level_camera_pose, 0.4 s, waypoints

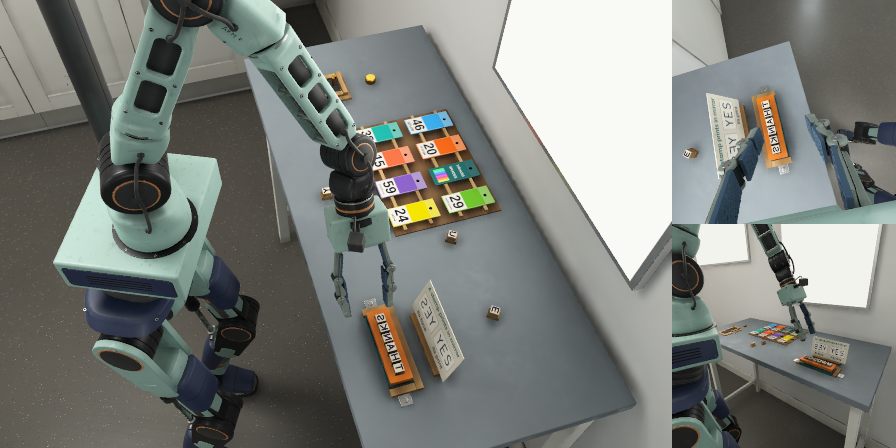R 48 1026 568, 12 90 -42, -96 0 -27, 64. Base. Camera 1199, 0 82 58, 100 0 0
R512757392512590458404500473064 B500500500

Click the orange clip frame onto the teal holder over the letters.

R512756392511590458404500473064
